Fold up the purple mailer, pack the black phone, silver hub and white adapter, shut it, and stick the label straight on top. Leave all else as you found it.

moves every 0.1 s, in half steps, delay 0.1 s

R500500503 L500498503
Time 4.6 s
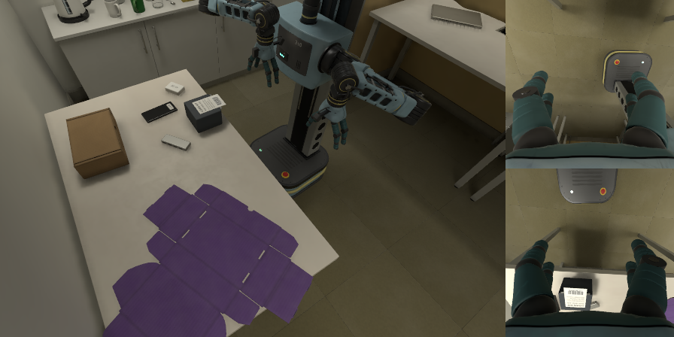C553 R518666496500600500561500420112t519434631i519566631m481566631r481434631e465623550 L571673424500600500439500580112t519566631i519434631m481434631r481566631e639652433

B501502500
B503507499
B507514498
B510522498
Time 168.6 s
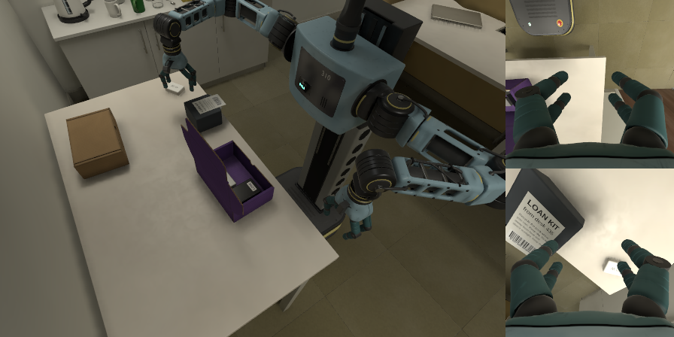C553 R434670487501600499402501520087t519448631i519552631m481552631r481448631e488619541 L565663335500600501550501413059t518538631i519462631m481462631r481538631e641621338

R432502632501534502500
R433500634501534502500
R435500627504532502500
R453500593504524502500
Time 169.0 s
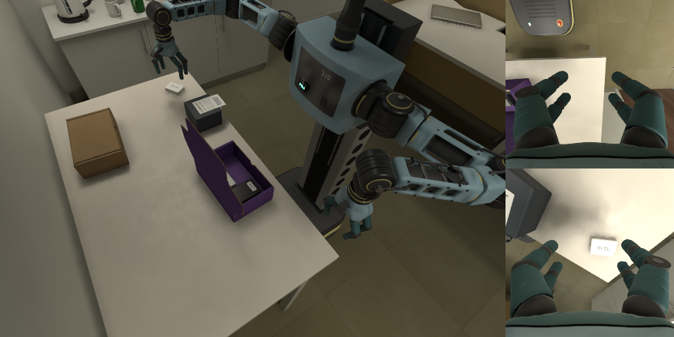C553 R423670507501600499407501538087t519448631i519552631m481552631r481448631e490621544 L565663335500600501550501413059t518538631i519462631m481462631r481538631e641621338

hold
R491500522
hold
hold
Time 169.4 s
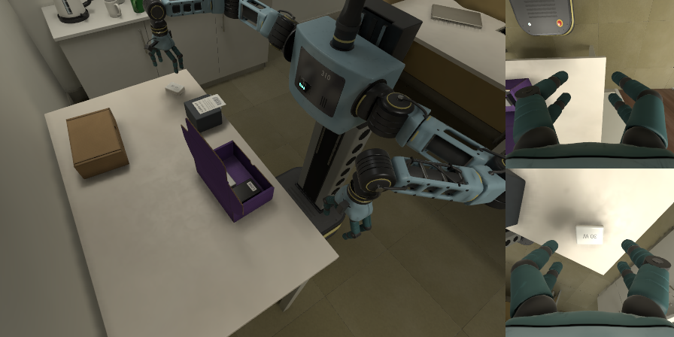C553 R420670514500600500410500543087t519448631i519552631m481552631r481448631e490621544 L565663335500600501550501413059t518538631i519462631m481462631r481538631e641621338

hold
R501544502500502500500t500503500i500496500m500497500r500504500
R501588504t500507501i500490501m500490501r500510501
R501624504500504500500t500503500i500496500m500496500r500504500
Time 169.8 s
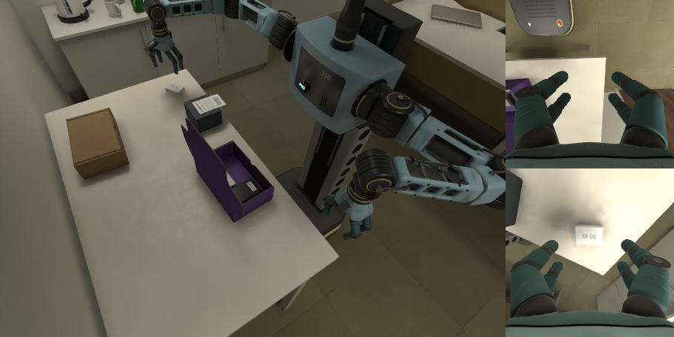C553 R420673514500600500410500543084t519450631i519550631m481551631r481450631e490621544 L565663335500600501550501413059t518538631i519462631m481462631r481538631e641621338

R501634504t500499500i500502500m500501500r500498500
R502616503
R504592502
R503556500t500499500i500501500
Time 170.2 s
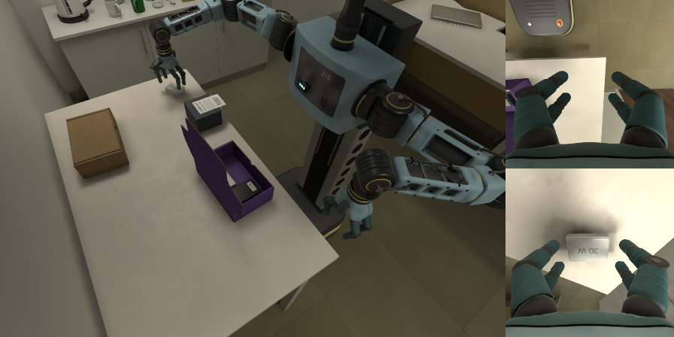C553 R419693514501600500411500545083t519451631i519549631m481549632r481451632e489623543 L565663335500600501550501413059t518538631i519462631m481462631r481538631e641621338

hold
hold
R503502500t500505500i500496500m500496500r500504500
hold
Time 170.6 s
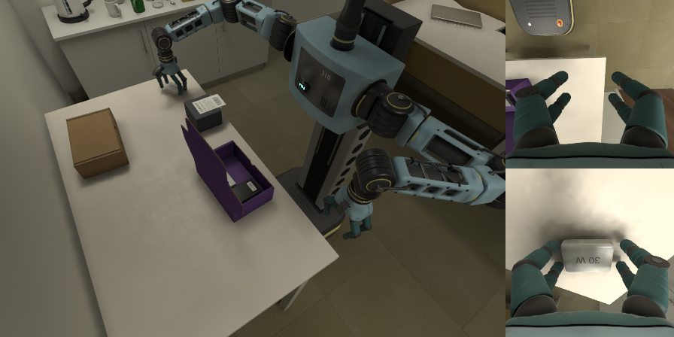C553 R419699514500600500411500545082t519451631i519549631m481549632r481450631e488623542 L565663335500600501550501413059t518538631i519462631m481462631r481538631e641621338

Rt500505500i500496500
Rt500505500i500496500m500496500r500504500
Rt500505500i500496500m500496500r500504500
Rt500501500i500496500
Rt500499500i500501500m500501500r500504500
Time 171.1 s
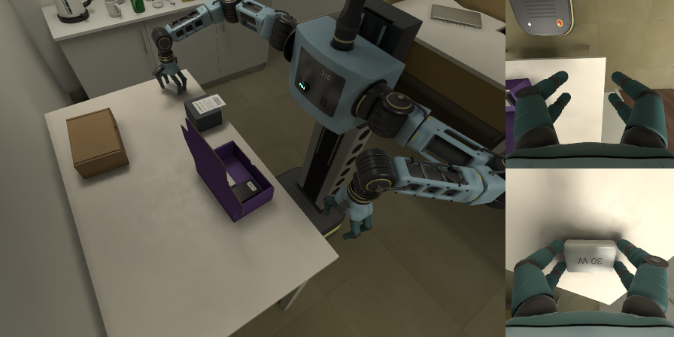C553 R419699515500600500411500545073t519456631i519545631m481545631r481456631e488623542 L565663335500600501550501413059t518538631i519462631m481462631r481538631e641621338

Rt500503500i500496500m500496500
Rt500510500i500487500m500488500r500512500
Rt500515499i500478498m500479498r500520498
Rt500514499i500477498m500478498r500522498
Rr500521498
Ri500478498
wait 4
R503498498
hold
hold
hold
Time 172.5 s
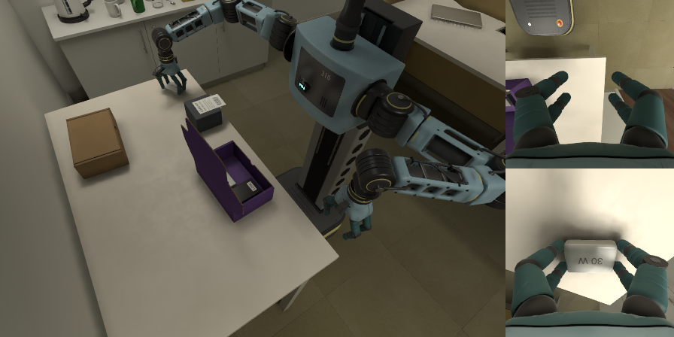C553 R420699514500600500411500545070t519458631i519544631m481543631r481458631e488623542 L565663335500600501550501413059t518538631i519462631m481462631r481538631e641621338

hold
R503452500
R503408500
R503376500
R505374496500496500500
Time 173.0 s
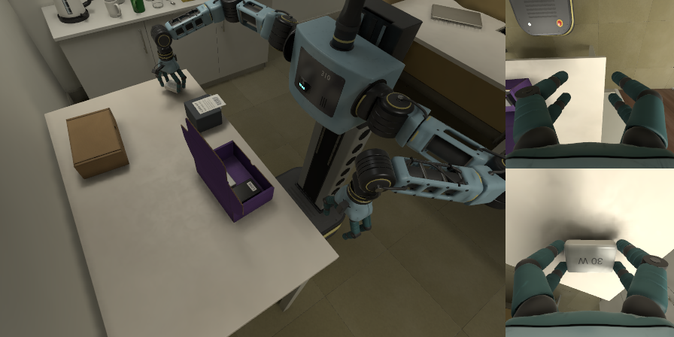C553 R420694514500600500411500545070t519458631i519544631m481543631r481458631e489623543 L565663335500600501550501413059t518538631i519462631m481462631r481538631e641621338

R519392473500478500500
R538414444500458500500
R558440414502442499500
R572458396502432499500
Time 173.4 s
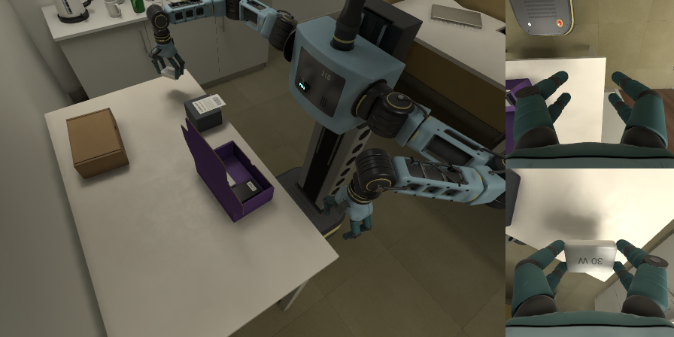C553 R423675509499600500405500533070t519458631i519544631m481543631r481458631e491622545 L565663335500600501550501413059t518538631i519462631m481462631r481538631e641621338

R580474384500426500500
R582486380499422498500
R584492379499420498500
R584496379499418498500
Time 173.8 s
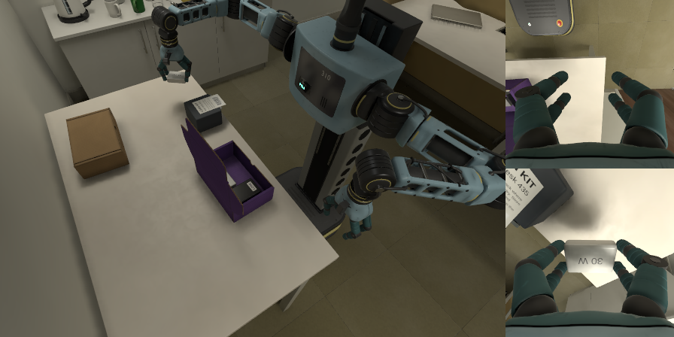C553 R435670491499600500400499493070t519458631i519544631m481543631r481458631e490621543 L565663335500600501550501413059t518538631i519462631m481462631r481538631e641621338

R585498378499418498500
R584498376499418498500e460474457
R585498378499418498500e455466447
R585498378499418498500
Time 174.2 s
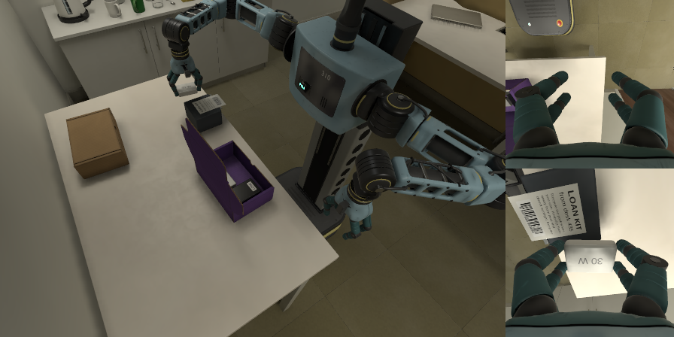C553 R447670471499600500413500450070t519458631i519544631m481543631r481458631e484618537 L565663335500600501550501413059t518538631i519462631m481462631r481538631e641621338

R585500378499418498500
R585500378499418498500
R585500378499418498500
R585500378499418498500e453462395
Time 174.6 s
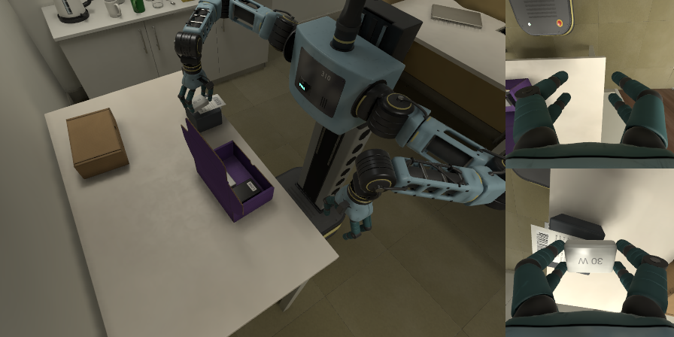C553 R459670454499600500439500421070t519459631i519544631m481543631r481458631e477613528 L565663335500600501550501413059t518538631i519462631m481462631r481538631e641621338

R585498378499416498500
R585498378499418498500
R585498378499418498500
R585500378499418498500
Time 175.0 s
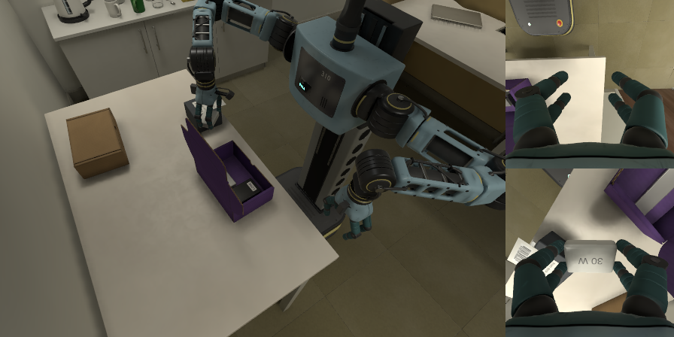C553 R471670435500600501480501402070t519459631i519544631m481543631r481458631e470608511 L565663335500600501550501413059t518538631i519462631m481462631r481538631e641621338

R584500379497416500500e492488363
R585500378497416500500e502492363
R585498378497418500500e512498363
R581498386499422498500e521502369
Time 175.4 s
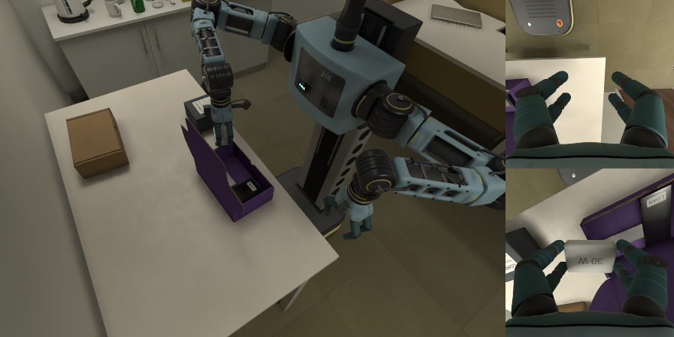C553 R484670415499600501525501403070t519459631i519544631m481543631r481458631e468605489 L565663335500600501550501413059t518538631i519462631m481462631r481538631e641621338

R561500419499442498500
R536500455
hold
hold
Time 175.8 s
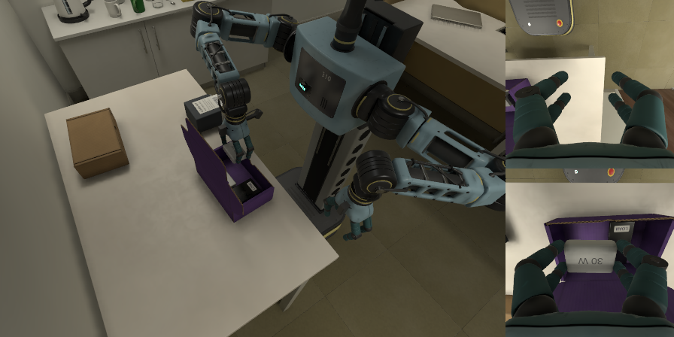C553 R495670400500600501557501418070t519459631i519544631m481543631r481458631e471606471 L566663335500600501550501413059t518538631i519462631m481462631r481538631e641621338

hold
R503498500497500500500
hold
R501498502
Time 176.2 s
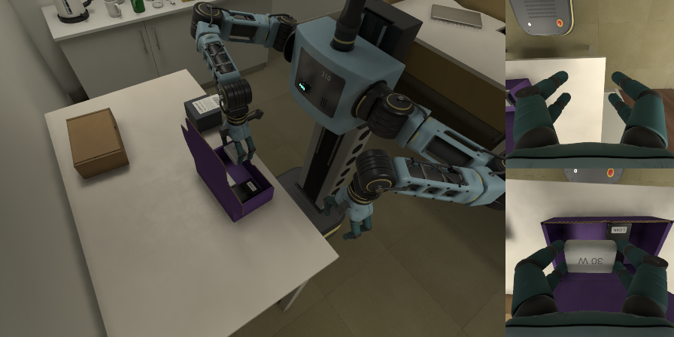C553 R495670400500600500558500418070t519459631i519544631m481543631r481458631e471606471 L565663335500600501550501413059t518538631i519462631m481462631r481538631e641621338

hold
R496514508500498500500
R492544513
R489570516500496500500
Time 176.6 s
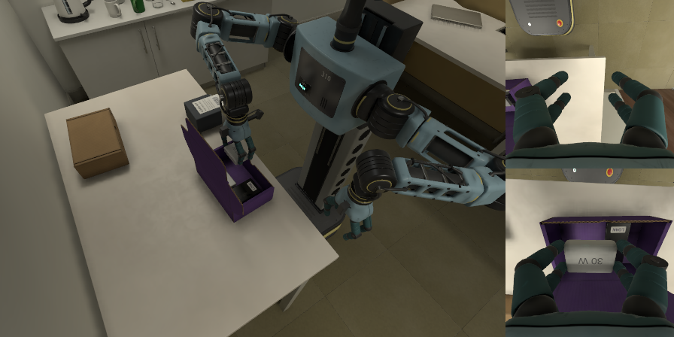C553 R495671399500600500558500418070t519459631i519544631m481543631r481458631e471606472 L565663335500600501550501413059t518538631i519462631m481462631r481538631e641621338

R492582513500498500500
R497590510e496538491
R501598504e498540487
R502594503e499540486
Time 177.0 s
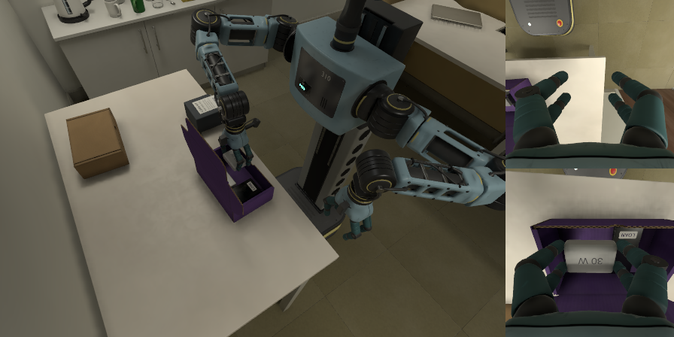C553 R494685401500600500559500419070t519459631i519544631m481543631r481458631e469613471 L565663335500600501550501413059t518538631i519462631m481462631r481538631e641621338

R501578502e500534487
R500552503t500507500i500489500m500489500r500510500
Rt500499500i500499500m500499500r500499500
R500514503t500498500i500502500m500502500r500498500
